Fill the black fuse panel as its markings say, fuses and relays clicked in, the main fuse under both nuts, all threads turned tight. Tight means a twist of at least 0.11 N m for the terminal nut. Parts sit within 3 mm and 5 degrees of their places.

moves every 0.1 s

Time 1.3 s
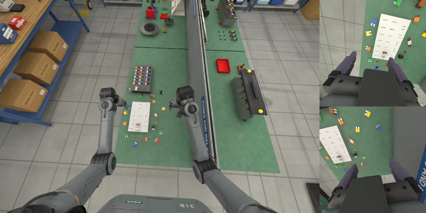C569 R537675316500600500600500496094e559644232 L432697326500600500600500496094e442645236

hold
R500498502
R499494506502500500500
R499483516505500500500
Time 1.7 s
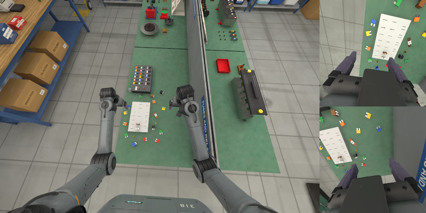C569 R537673317500600501600500496094e559644233 L432697326500600500600500496094e442645236

R501469529508500500500
R502457537510500499500
R502450540511500499500
R503453535511500499500
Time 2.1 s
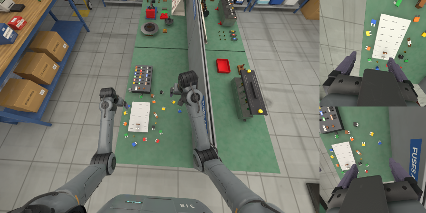C569 R537653334501598517600500495094e560639244 L432697326500600500600500496094e442645236

R505462528510500500500
R511476522509501499500
R519488520510502499500
R528493520512503498500
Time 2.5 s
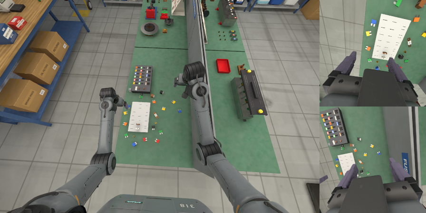C569 R544644344502595532600500493094e563635250 L432697326500600500600500496094e442645236

R535492522514504498500
R539489524515504497500
R540486524516504497500
R540483522516504497500
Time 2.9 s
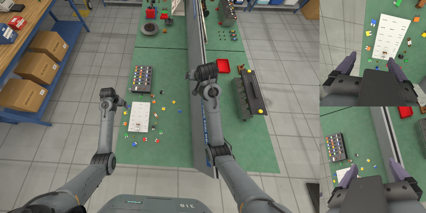C569 R558640353508586550599498488094e573636249 L432697326500600500600500496094e442645236

R540480520516503496500
R540477519516502495500
R539474517516502495500
R538472515516502495500
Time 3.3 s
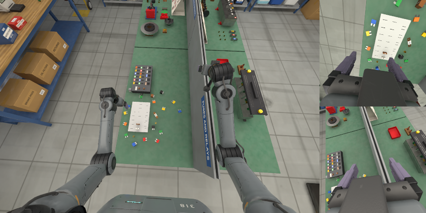C569 R578628363516569571598495483094e585635248 L432697326500600500600500496094e442645236

R537470513516501494500
R532471510515501494500
R526474507513501495500
R517482505509500497500
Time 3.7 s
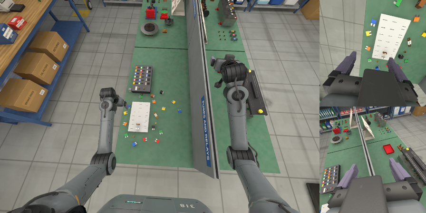C569 R591616367522552583598491480094e596633245 L432697326500600500600500496094e442645236

R509490503505500498500
R504496501
hold
hold
hold
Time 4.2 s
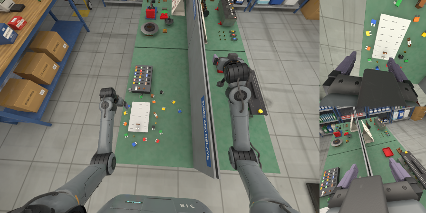C569 R592614367522549584597491480094e597633245 L432697326500600500600500496094e442645236

R500500500 B502499501
B508497503
B515493505
B523490507
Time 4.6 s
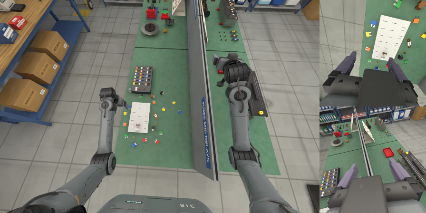C569 R584613366523549584597491479094e588632243 L424696326500600500600500495094e432644236

B531486510
B538484512
B544481514
B549479516
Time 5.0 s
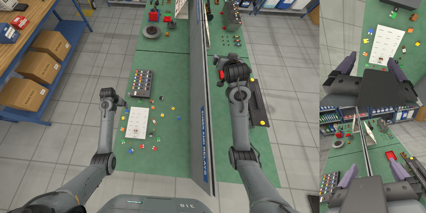C569 R585616368523549584597491478094e588634245 L424698328500600500600500494094e432646238

B553477518
B557475519
B561474520
B563474521
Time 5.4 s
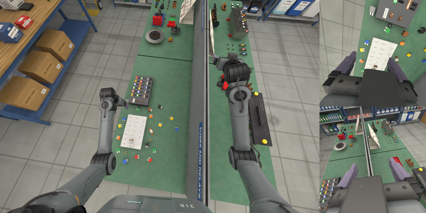C569 R588617369524549584597491478094e592636250 L427700330500600500600500494094e437648243

B564473521
B564473521
B563473521
B561474520
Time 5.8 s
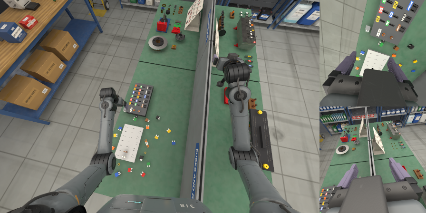C568 R587621374522549584597491480094e592639251 L427703332500600500600500496094e437651242

B559475519
B555477518
B551478517
B546480515
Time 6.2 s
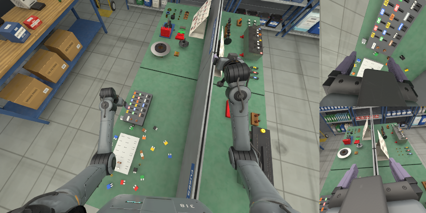C568 R591619374523549584597491479094e595638251 L431702334500600500600500495094e440650244

B540483513
B533486511
B526489509
B519492507
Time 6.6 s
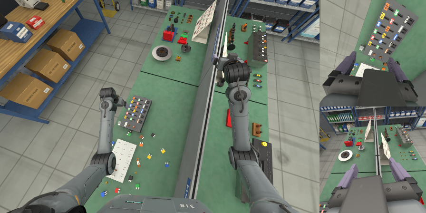C569 R583621368523549584597491479094e587640245 L423704327500600500600500495094e432652237

B512495504
hold
hold
hold
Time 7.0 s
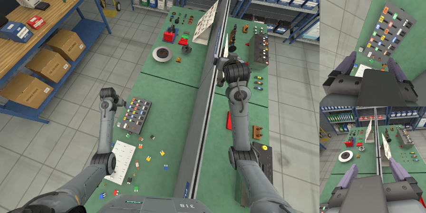C568 R586618369523549584597491479094e590636246 L426700329500600500600500495094e434648239

hold
hold
hold
R500501500 L500501500
R500506500e500506500 L500506500e500506500
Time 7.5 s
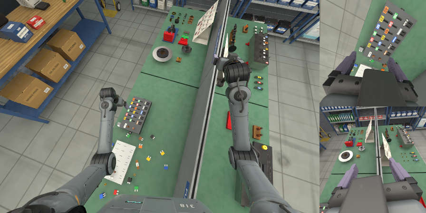C568 R586618369523549584597491479094e590636246 L426700329500600500600500495094e434648239

R500514500e500514500 L500513500e500514500
R500521500e500520500 L500521499e500520500
R500525500e501522498 L500525500e500521500
R500525500e501522498 L500525500e500521500
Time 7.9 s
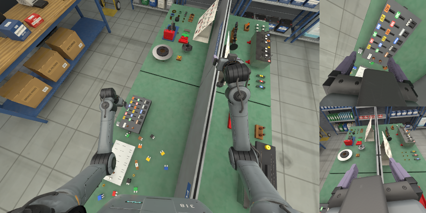C568 R585622368524549584597491478094e589639245 L425704329500600500600500494094e433651239

R500522500e500521499 L500522500e500521500
R500518500e500520501 L500519500e500520500
R500514500e499519503 L500514500e500520500
Re499512503 Le500513500
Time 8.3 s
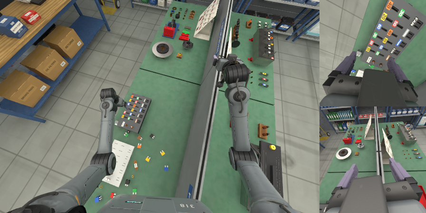C569 R583621361523549584597491479094e587639238 L423704321500600500600500495094e431651231

hold
hold
hold
L500501500
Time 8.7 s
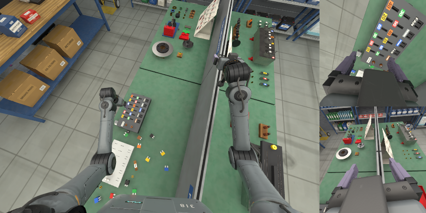C568 R588616367523549584597491479094e592635245 L427698327500600500600500495094e436647237

L500501500500500500460
L501501498501503500460
L503503494502507500460
L506506487505518500460
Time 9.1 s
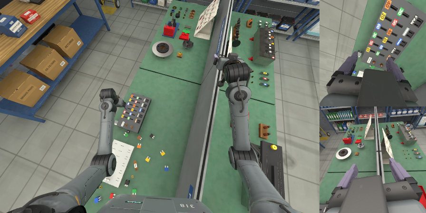C568 R588616367523549584597491479094e592635245 L428699326500600502600500490078e437647235

L510509479507529500460
L513512472510537502473
L515514469512542503500
L515514467512543505500
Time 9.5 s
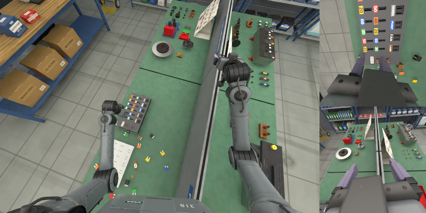C568 R588616367523549584597491479094e592635245 L433704315502599515581508441037e440650216

L515514468513543507500
L514513469514543509500
L514513468514542511500
L515513468514542513500e430480462
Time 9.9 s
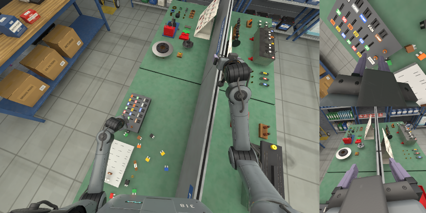C568 R588616367523549584597491479094e592635245 L440709301504594533526531409037e426648194

L516514468514542514500e427473474
R500500500 L516514467514540516500e432470487
L515513467515539518500e445472496
L515513467515538520500e462479500
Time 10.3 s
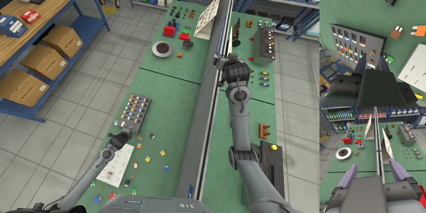C568 R587616367523549584597491479094e592635245 L446715288507588547468547417037e398636187

L515513467516537522500e478486500
L514513467516536524500e490493498
L514512467516535525500e499498496
L515512468516534527500
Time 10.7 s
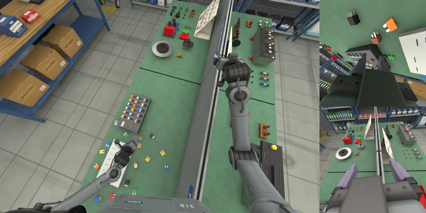C568 R587616367523549584597491479094e592635245 L454721272510576564413538469037e392632186

L515512469516531528500
L513511473514526524500
L510511479511520519500
L505512489507512512500
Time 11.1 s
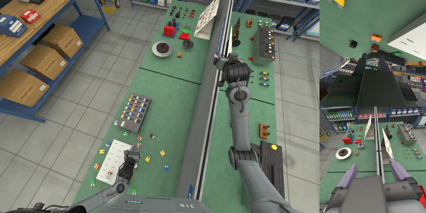C568 R587616367523549584597491479094e592635245 L459726260512566574401505512037e396634185

L503514496503505506500
L500511499
L500506499
L499503500
